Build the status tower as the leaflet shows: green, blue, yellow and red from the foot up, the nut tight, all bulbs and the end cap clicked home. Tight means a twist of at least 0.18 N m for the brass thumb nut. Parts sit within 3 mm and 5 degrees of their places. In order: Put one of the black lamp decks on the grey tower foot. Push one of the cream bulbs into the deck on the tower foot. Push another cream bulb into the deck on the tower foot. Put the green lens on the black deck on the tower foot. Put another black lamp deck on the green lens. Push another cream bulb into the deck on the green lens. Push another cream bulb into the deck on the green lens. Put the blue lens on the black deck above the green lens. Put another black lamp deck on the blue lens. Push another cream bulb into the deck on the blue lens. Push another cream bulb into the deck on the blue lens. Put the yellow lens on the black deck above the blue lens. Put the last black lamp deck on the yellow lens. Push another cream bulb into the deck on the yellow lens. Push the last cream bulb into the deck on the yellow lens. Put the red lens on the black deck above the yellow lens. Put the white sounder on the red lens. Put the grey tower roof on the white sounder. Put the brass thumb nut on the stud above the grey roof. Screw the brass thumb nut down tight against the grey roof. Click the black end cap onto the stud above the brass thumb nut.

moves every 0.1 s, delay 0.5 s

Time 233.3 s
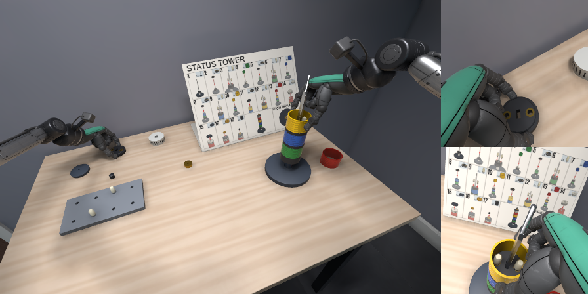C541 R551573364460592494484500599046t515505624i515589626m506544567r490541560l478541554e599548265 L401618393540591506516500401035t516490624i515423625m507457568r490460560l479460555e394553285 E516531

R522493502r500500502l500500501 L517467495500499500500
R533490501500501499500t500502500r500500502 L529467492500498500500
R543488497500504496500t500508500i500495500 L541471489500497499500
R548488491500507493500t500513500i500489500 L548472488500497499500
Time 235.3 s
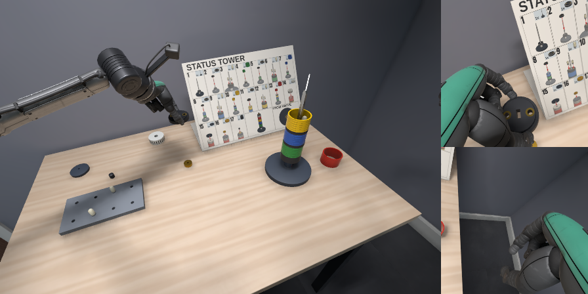C541 R619557345499600500527500596011t515528624i516563625m506543573r490540565l479540559e619536242 L471572375538591514534500406035t516489624i515423625m507455564r490458557l478459553e394541289 E516531

L552474486500496500500e545488522
L552473486500497500500
L552473486500496500500
L552474486500496500500t499492499
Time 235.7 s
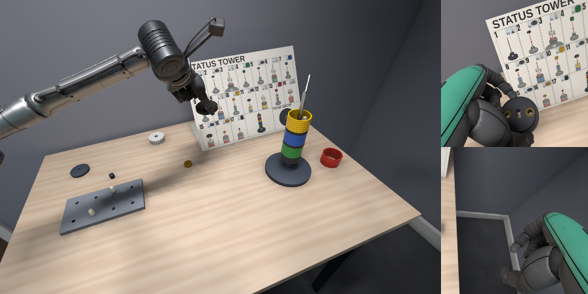C541 R620557344500600500527500596013t515527624i515566625m506543575r490540566l479539560e620536241 L491562369537591516539500408035t516489624i515423625m507455564r490458557l478459553e406541300 E516531

L550474486501496500500
L548475487501497500500e550480503
L540480489500497500500e543481500
L528485492500498500500e531486498
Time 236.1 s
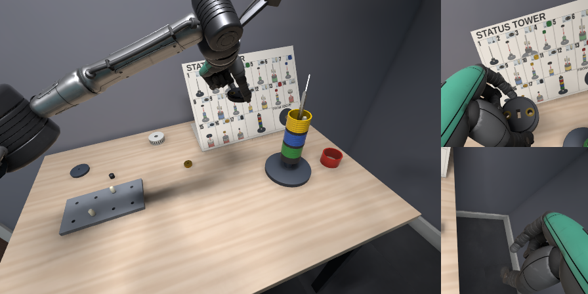C541 R620557344500600500527500596013t515527624i515566625m506543575r490540566l479539560e620536241 L512552364537591518544500410035t516489624i515423625m507455564r490458557l478459553e425537309 E516531

L515492495
L506495498
hold
hold
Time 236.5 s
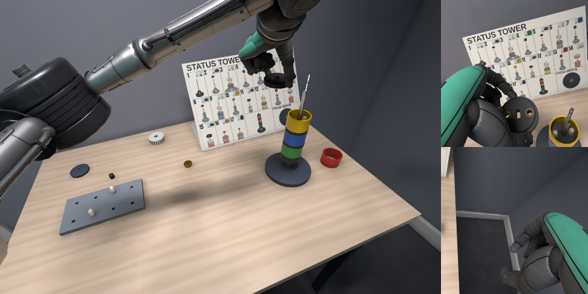C541 R620557344500600500527500596013t515527624i515566625m506543575r490540566l479539560e620536241 L532542358535591520549500413035t515489624i515423625m507455564r490458557l478459553e446530312 E516531

Lt501492500
L501500500
L504500502500499500500
L508499505500498500500
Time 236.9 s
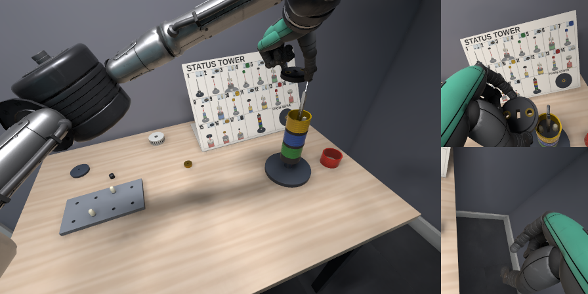C541 R620557345500600500527500596013t515527624i515566625m506543575r490540566l479539560e620536241 L537539357535592520550500413035t515489624i515423625m507455564r490458557l478459553e455527312 E516531

L515499509500497500500e515490496
L520500512501497500500e521486495
L520501512501497500500e521487494
L516503510501497500500e520495495
L510504506
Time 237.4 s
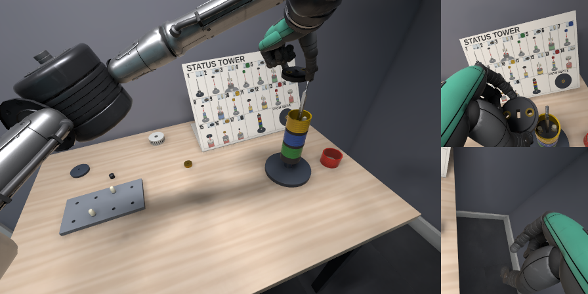C541 R620557345500600500527500596013t515527624i515566625m506543575r490540566l479539560e620536241 L538539357535591520551500414035t515489624i515423625m507455564r490458557l478459553e456527312 E516531

L505507502
L501506501500500499500
L500504500
L500502500
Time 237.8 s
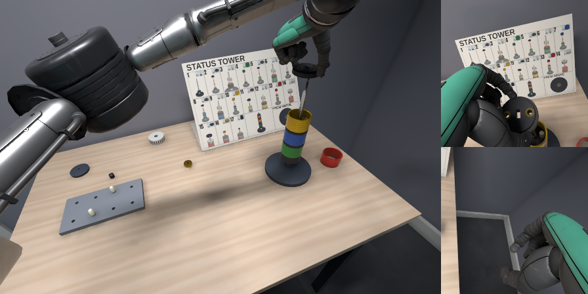C541 R620557344500600500527500596013t515527624i515566625m506543575r490540566l479539560e620536241 L546539362534592522554500416035t515489624i515423625m507455564r490458557l478459553e463522310 E516531

hold
hold
hold
hold
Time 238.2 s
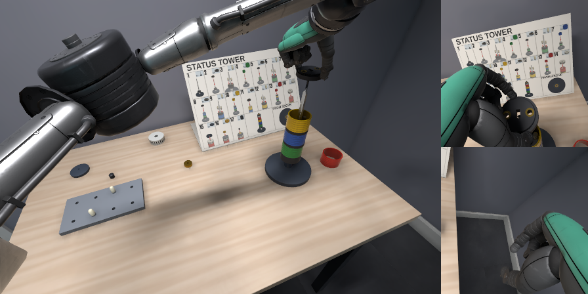C541 R620557344500600500527500596013t515527624i515566625m506543575r490540566l479539560e620536241 L548542363534591522555500416035t515489624i515423625m507455564r490458557l478459553e466523309 E516531

hold
L499499499
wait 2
L500501499
L500505499
L500510500
L499515500t502492500
